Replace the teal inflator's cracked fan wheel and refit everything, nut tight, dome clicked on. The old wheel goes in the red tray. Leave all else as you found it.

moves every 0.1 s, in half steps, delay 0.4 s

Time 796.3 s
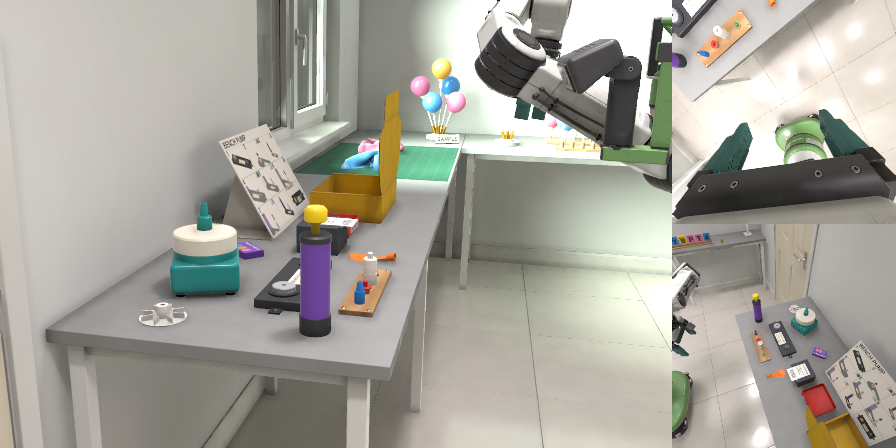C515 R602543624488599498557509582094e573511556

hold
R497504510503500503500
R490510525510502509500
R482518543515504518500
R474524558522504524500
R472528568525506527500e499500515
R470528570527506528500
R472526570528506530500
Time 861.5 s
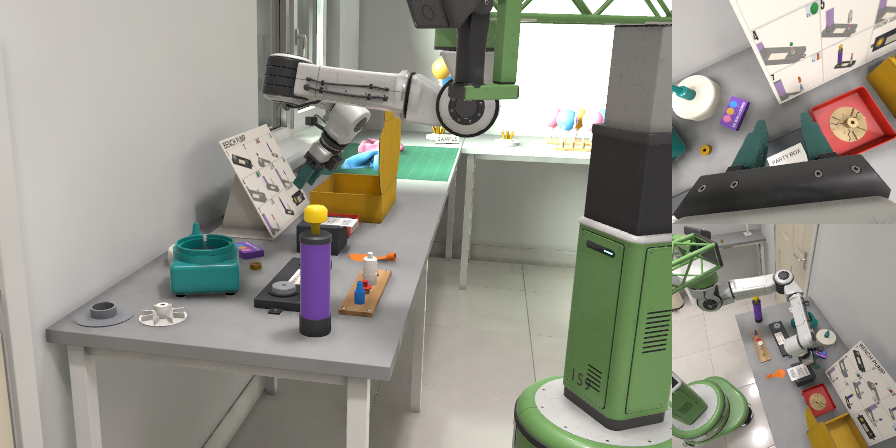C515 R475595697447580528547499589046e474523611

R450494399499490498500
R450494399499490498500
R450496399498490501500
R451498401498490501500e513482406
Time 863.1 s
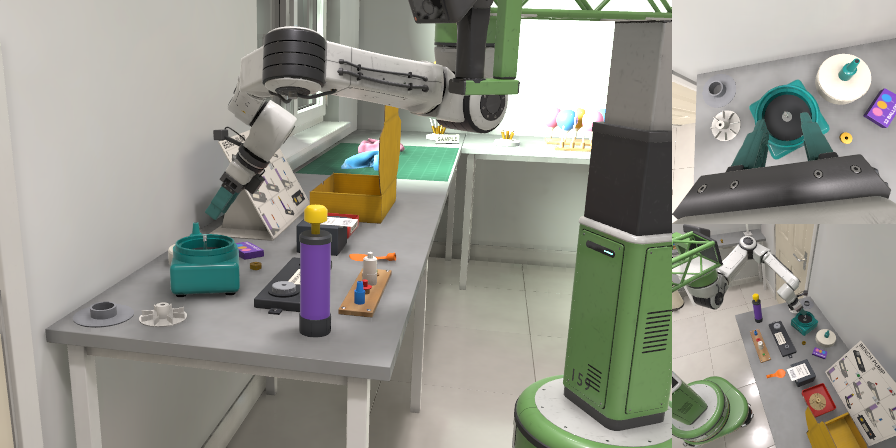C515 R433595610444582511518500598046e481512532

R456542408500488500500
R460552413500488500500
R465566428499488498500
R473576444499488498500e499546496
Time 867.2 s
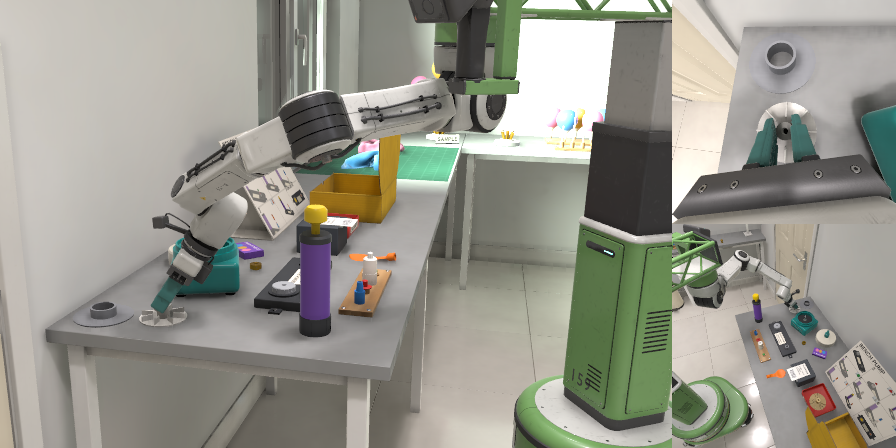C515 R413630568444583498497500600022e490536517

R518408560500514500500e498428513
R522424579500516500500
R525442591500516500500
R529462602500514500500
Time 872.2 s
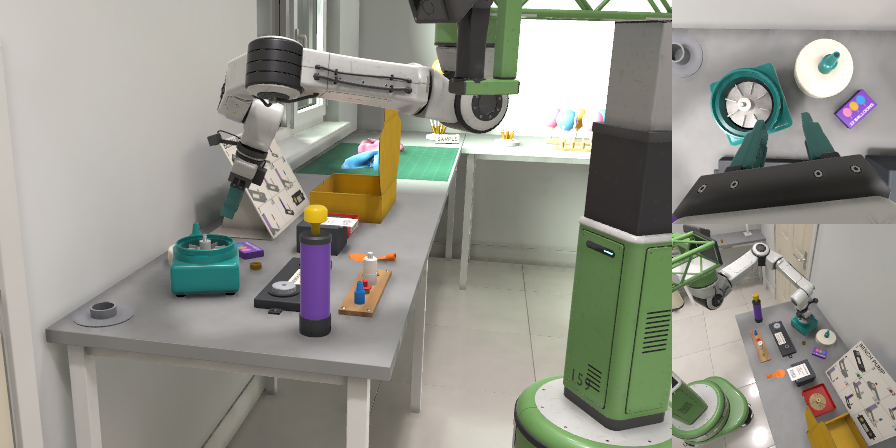C515 R438599631464593505502495600048e472516553

R519584517502474476500
R512572509502480482500
R508552504502486487500
R503528501
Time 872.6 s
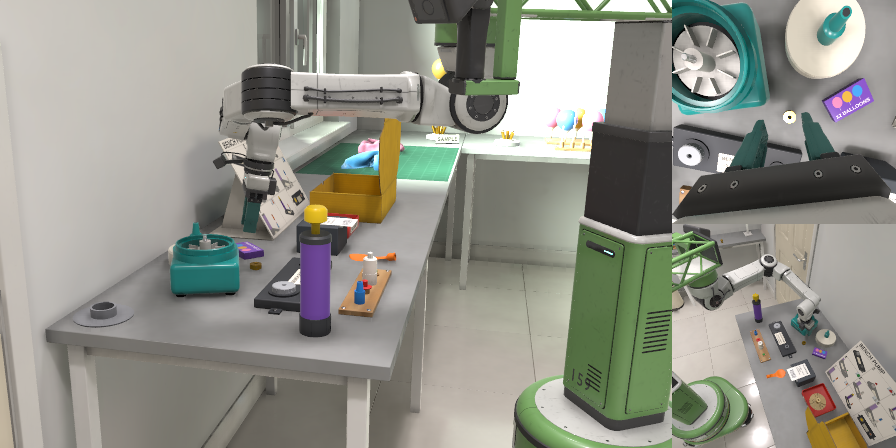C515 R449613643485599500478496597048e468529565

hold
hold
hold
hold
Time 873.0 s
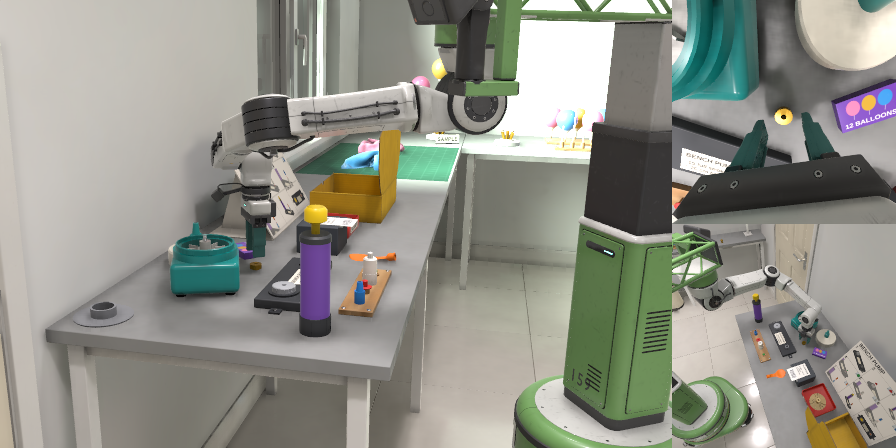C515 R452627645498600500464500593048e468542569

R500514500
R498530501
R500532500
R500524500e502508506
R500512500
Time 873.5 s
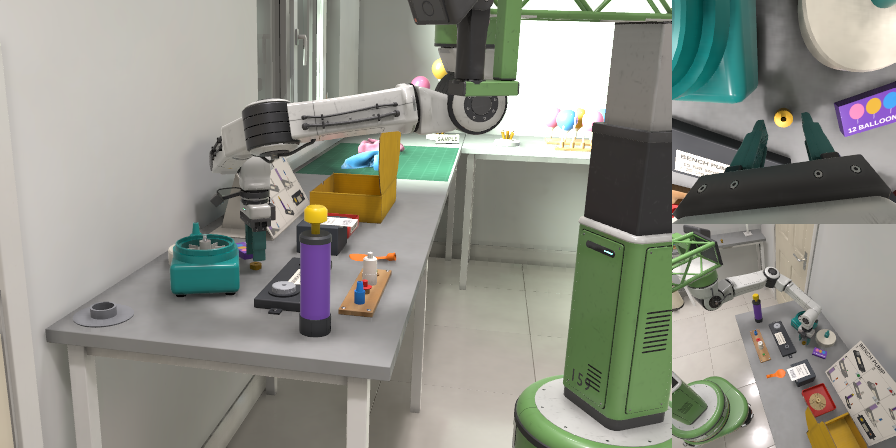C515 R452629645500600500462500592048e468543569

hold
hold
R500498500500500500460
R500500500500500500460
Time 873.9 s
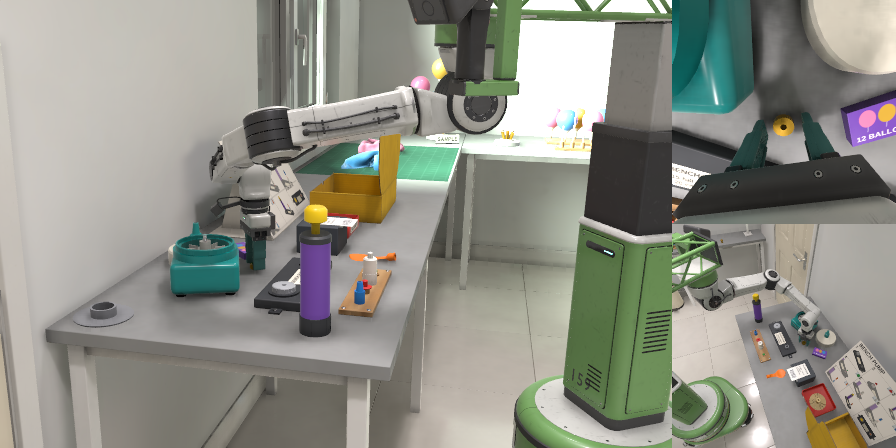C515 R451635645500600500462500592048e469546571

R500500500500500500460
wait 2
R502498499500500500460
R502498499500500500466
hold
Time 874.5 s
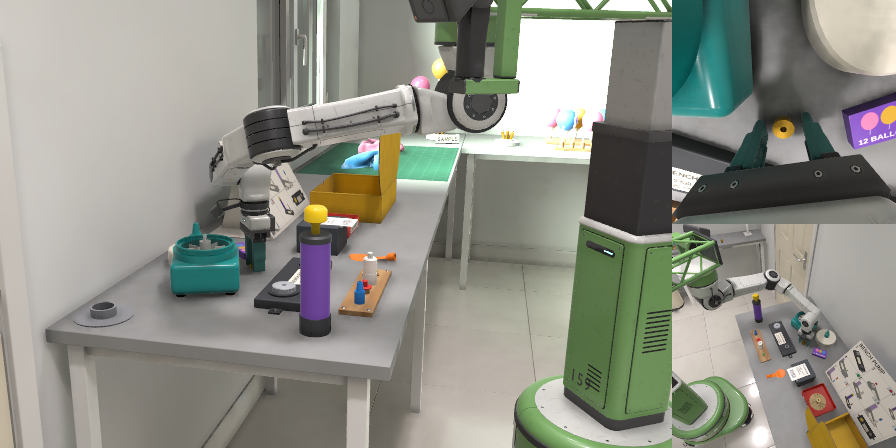C515 R451636645500600500462500592048e469546571

hold
hold
hold
hold
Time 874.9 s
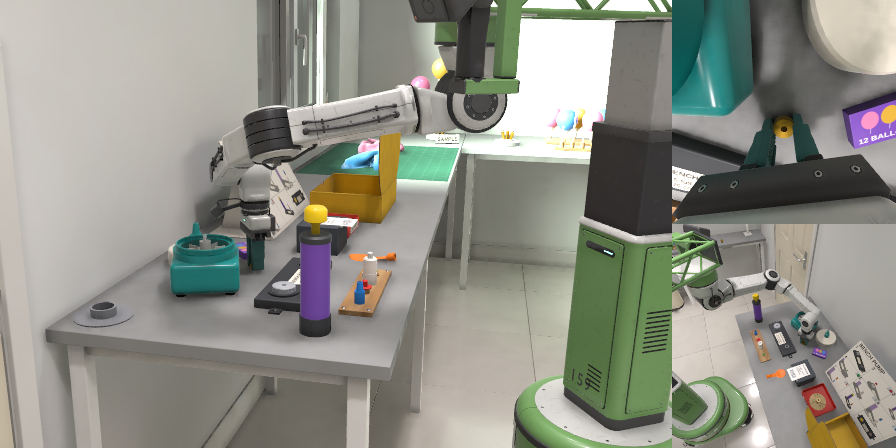C515 R452636645500600500462500592026e469546571

R500480500500496500500
R500456500500492500500
R497434499500480500500
R496424495500470500500e496458484
R492422490500466500500e496450484
R491424488500464500500e498456484
R487432481499464498500e502460476
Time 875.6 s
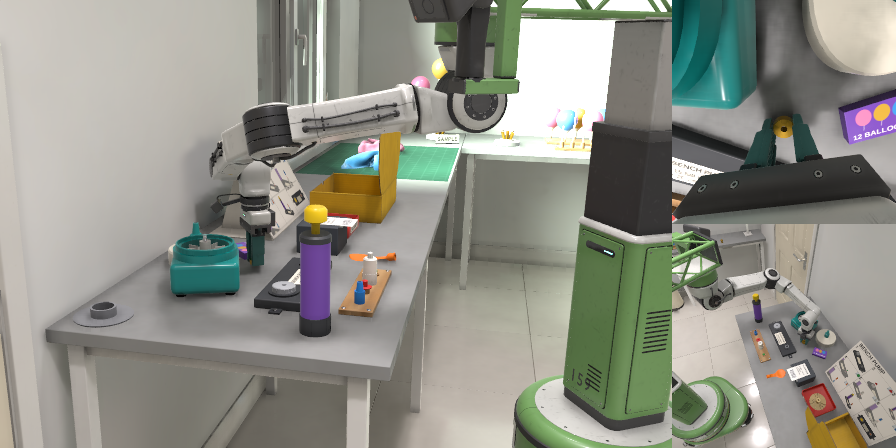C515 R451631645500600500459500591026e469544570

R483438476499464498500e502462476
R476448468500464500500
R471456462500464500500
R463466452500464500500
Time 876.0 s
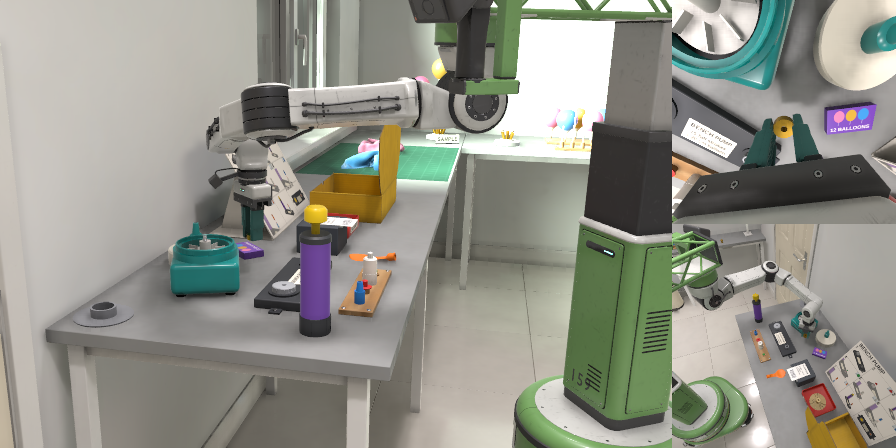C515 R450615643500600500438500579026e468534566

R456480444500464500500
R451490437500464500500e510492462
R450500433500464500500e510492464
R451506435500466500500
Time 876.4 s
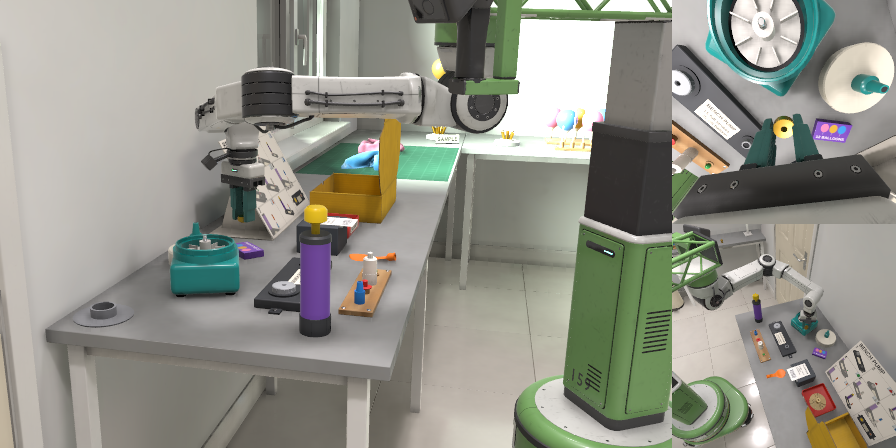C515 R445604637500600500420500559026e469528560

R455512442500468500500
R471514462500474500500
R484516478498482501500
R493510492
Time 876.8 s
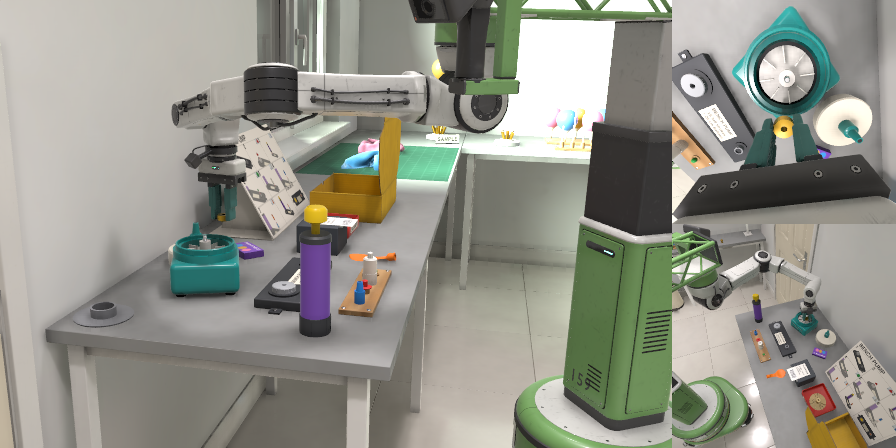C515 R435601624500600500407500536026e471526551

R499504498500498500500
R500500500
R500498500
hold
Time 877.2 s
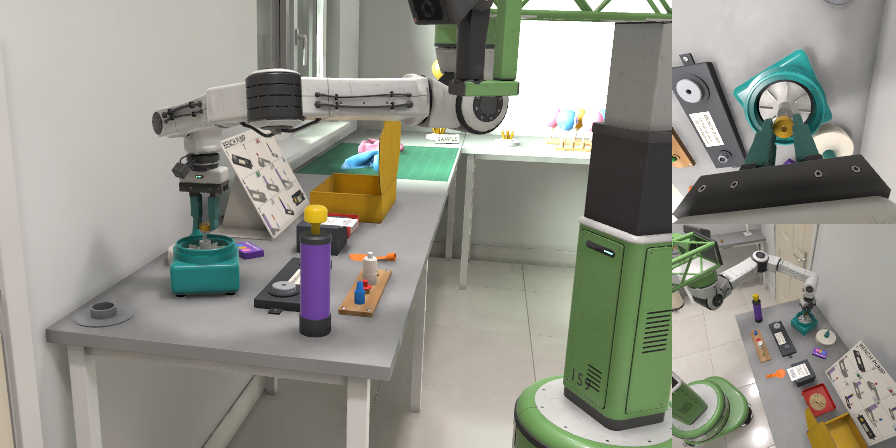C515 R428604615500600500401500517026e472528547

hold
R500504500
R500510500
R500512500
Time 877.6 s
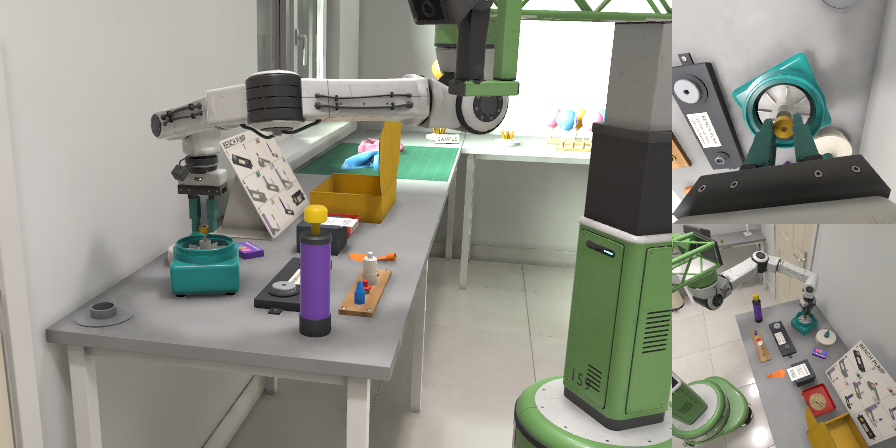C515 R428605614500600500401500516026e473529547

R501512502
R501510502
R500510500
hold
hold
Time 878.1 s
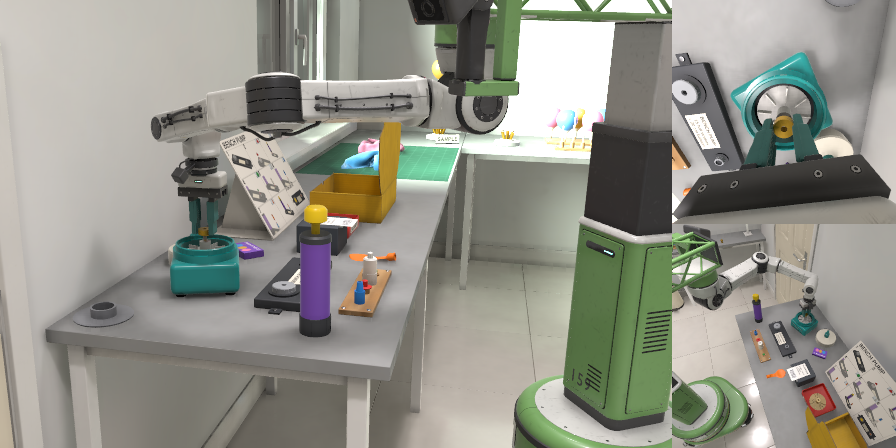C515 R428607614500600500401500516026e472530547

hold
R500498500501544502500e498494501
R500498500501590502500
R500500500500610500500e500504500
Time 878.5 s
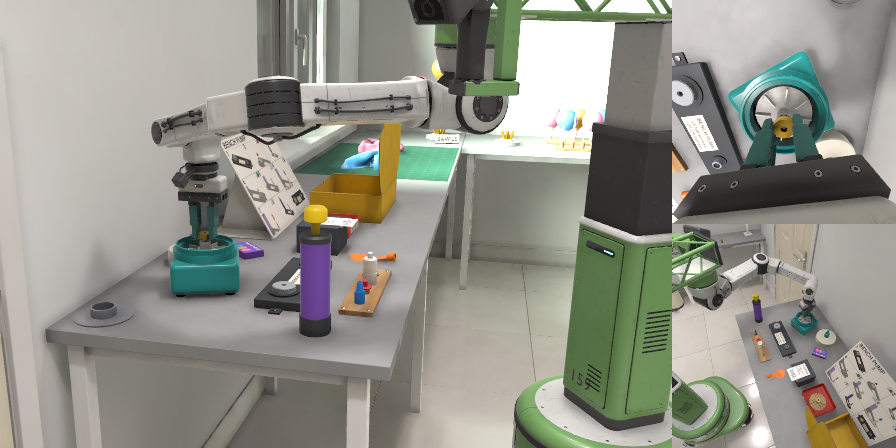C515 R428609614500600500401500516026e472531548

R500500500500612500500
R500498500501612502500e502502495
R500498500501610502500
R502498499500610500500e501500497
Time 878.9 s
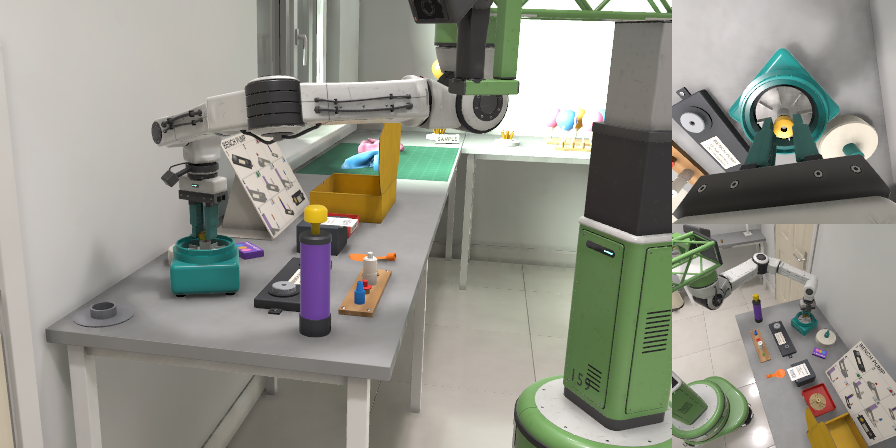C515 R428609614500600500416500555026e472531548

R502498499500612500500
R502498499500612500500e501498497
R502500499500604500510
R502500499500566500500
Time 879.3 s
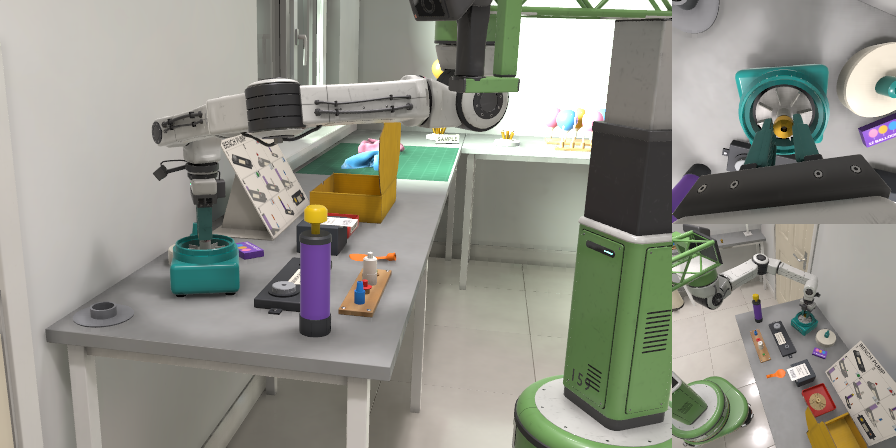C515 R428609614500600500484500599026e472532547

hold
R500500500500504500500
R500498500500492500500
R500498500500454500500e500492500
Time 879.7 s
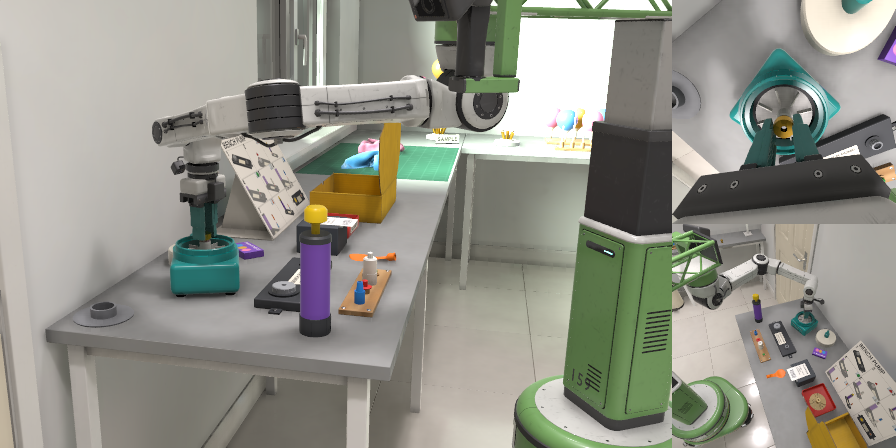C515 R428609614500600500557500582026e472532547

R500498500500412500500
R500498500500392500500
R501500502500388500500e499498503
R500500500500388500500
